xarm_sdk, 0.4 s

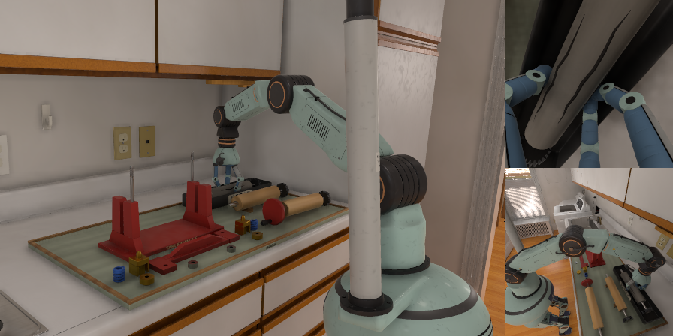R 626 -178 41, 0 1 -100, 100 0 0, 27, tips 0 -51 146, 5 5 146, -5 5 146. Base. Camera -379 868 426, 63 -75 -21, -76 -65 4
arm.set_servo_cartesian([625.9, -178.1, 41.4, -179.9, -0.3, 90.2])
arm.set_gripper_position(162)
arm.move_thumb(0.0, -51.5, 146.0)
arm.move_index(4.5, 4.7, 145.9)
arm.move_middle(-4.8, 4.7, 145.9)
base.move(0.0, 0.0, 0.0)

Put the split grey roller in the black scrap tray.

arm.set_servo_cartesian([625.4, -177.6, 39.3, -179.8, -0.4, 90.2])
arm.set_gripper_position(129)
arm.move_thumb(0.0, -52.1, 146.0)
arm.move_index(5.1, 5.3, 146.0)
arm.move_middle(-5.4, 5.2, 145.9)
